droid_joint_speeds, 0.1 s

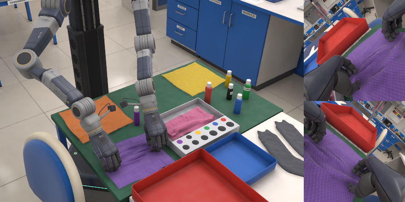R joints 48 60 -93 57 59 -34 14, 632 -293 15, 2 5 -100, 100 9 2, 31, tips 16 26 124, 21 72 125, 4 73 125, -13 71 122, -28 73 109. L joints -29 53 -12 26 -7 -43 32, 640 -116 14, 1 -6 -100, -98 19 -2, 24, tips 16 -31 122, 21 -67 125, 4 -72 124, -12 -70 121, -27 -71 109. Torso joints 634. Base. Camera 1478 -718 958, -66 48 -57, 58 81 0

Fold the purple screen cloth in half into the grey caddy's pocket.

[0.00, 0.00, 0.00, 0.01, 0.00, 0.00, 0.00, 0.57, -0.001, -0.013, 0.001, 0.000, 0.000, 0.000, 0.000, 0.013, 0.001, 0.000, 0.000, 0.000, 0.000, 0.000, 0.000, 0.00, 0.00, 0.00, 0.01, 0.00, 0.00, 0.00, 0.74, 0.000, 0.000, 0.000, 0.000, 0.000, 0.000, 0.000, 0.000, 0.000, 0.000, 0.011, 0.000, 0.000, 0.000, 0.000, 0.000, 0.000, 0.000, 0.00]
